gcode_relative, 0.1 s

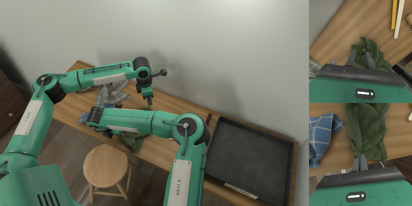R 485 160 48, 27 -16 -95, 1 -98 17, 3. L 684 107 109, 3 -15 -99, -81 -58 6, 31. Base. Camera 133 -191 927, 53 26 -80, 44 -90 0

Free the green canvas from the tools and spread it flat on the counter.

T1 G91 G1 X0.0 Y0.0 Z0.0 A0.0 B0.0 C0.0 S0.0
T2 G91 G1 X-1.8 Y1.6 Z-2.1 A0.2 B0.9 C3.6 S30.9
